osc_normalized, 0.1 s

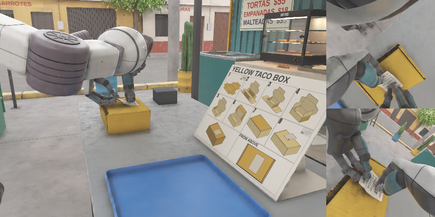R 699 2 111, 1 -4 -100, 2 100 -4, 0, tips 22 49 154, 30 66 155, 6 65 155. L 626 4 117, 81 -13 -58, 58 -2 81, 0, tips 21 -48 153, 30 -65 154, 6 -65 155. Base. Camera 465 -1042 374, 33 90 -28, 94 -35 0

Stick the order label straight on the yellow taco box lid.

[0.000, 0.002, -0.013, 0.000, 0.000, 0.000, 1.00, 0.006, 0.055, -0.017, 0.000, -0.025, -0.012, 0.000, -0.020, -0.006, 0.000, 0.000, 0.000, 0.000, 0.000, 0.000, 1.00, 0.000, 0.000, 0.000, 0.000, 0.000, 0.000, 0.000, 0.000, 0.000, 0.000, 0.000, 0.000]
